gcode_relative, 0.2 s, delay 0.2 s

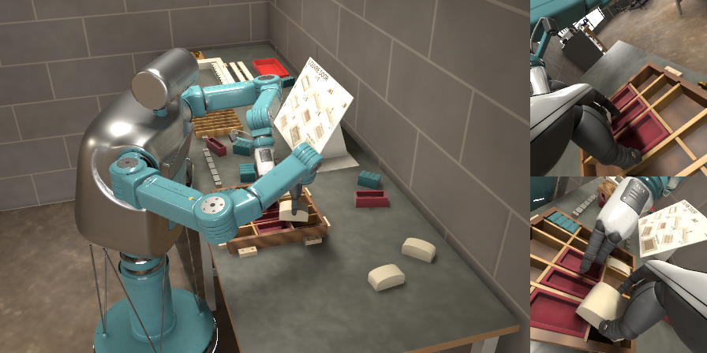R 531 -106 93, -6 -7 -100, -9 99 -6, 33, tips 15 14 124, 15 81 125, 7 44 65. L 436 -52 88, -2 -1 -100, -39 92 0, 44, tips 15 -6 124, 15 -87 126, 6 -43 74. Base. Camera 641 -1408 978, -13 85 -52, 99 14 -2

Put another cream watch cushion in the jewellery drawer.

T1 G91 G1 X-2.0 Y30.9 Z0.9 A-0.4 B0.5 C5.7 S18.4
T2 G91 G1 X0.0 Y0.0 Z0.0 A0.0 B0.0 C0.0 S43.9
